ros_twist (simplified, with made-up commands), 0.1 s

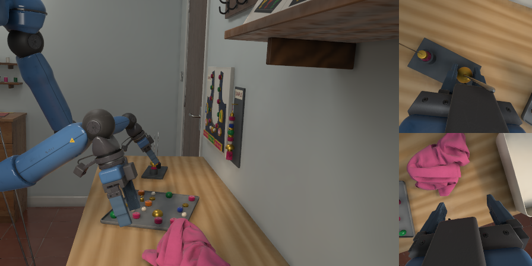R 540 -230 164, 34 0 -94, 0 -100 0, 94. L 476 646 81, 55 16 -82, 29 -96 1, 36. Camera 720 -1113 515, -2 99 -16, 100 3 5

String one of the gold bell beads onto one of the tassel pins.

right_twist: {linear: {x: 0.000, y: 0.000, z: 0.000}, angular: {x: 0.00, y: 0.00, z: 0.00}}
right_gripper: {position: 0.094}
left_twist: {linear: {x: 0.000, y: 0.000, z: 0.000}, angular: {x: 0.00, y: 0.00, z: 0.00}}
left_gripper: {position: 0.050}
